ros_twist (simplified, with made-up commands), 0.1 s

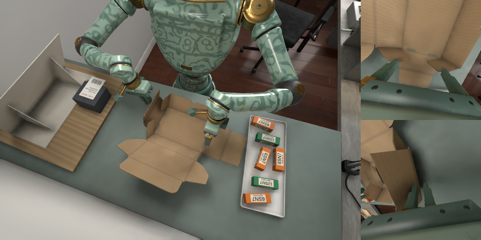R 411 -88 103, 3 33 -94, -6 -94 -33, 15. L 453 209 101, 1 1 -100, -100 7 -1, 110. Base. Camera 765 210 820, -40 -17 -90, -33 94 -4

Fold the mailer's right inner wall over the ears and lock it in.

right_twist: {linear: {x: 0.000, y: 0.000, z: 0.000}, angular: {x: 0.00, y: 0.00, z: 0.00}}
right_gripper: {position: 0.015}
left_twist: {linear: {x: 0.002, y: -0.006, z: -0.014}, angular: {x: 0.00, y: 0.00, z: 0.00}}
left_gripper: {position: 0.095}
cmd_vel: {linear: {x: 0.000, y: 0.000}, angular: {z: 0.00}}
